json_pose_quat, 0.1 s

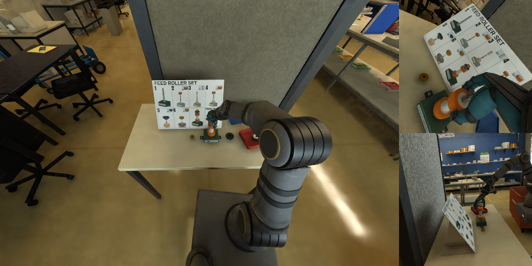R 512 144 958, 0 0 -100, 88 47 0, 48, tips 13 8 104, 20 69 105, 6 69 106. Base. Camera 14 166 1510, 61 6 -79, 10 -100 0
{"arm": {"position": [0.512, 0.144, 0.958], "rotation": [0.002, 0.515, 0.857, -0.001], "gripper": 0.048, "thumb": [0.013, 0.008, 0.104], "index": [0.020, 0.069, 0.105], "middle": [0.006, 0.069, 0.106]}, "base": [0.000, 0.000, 0.000]}

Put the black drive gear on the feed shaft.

{"arm": {"position": [0.512, 0.144, 0.988], "gripper": 0.059, "thumb": [0.013, 0.003, 0.104], "index": [0.020, 0.076, 0.105], "middle": [0.006, 0.075, 0.105]}}
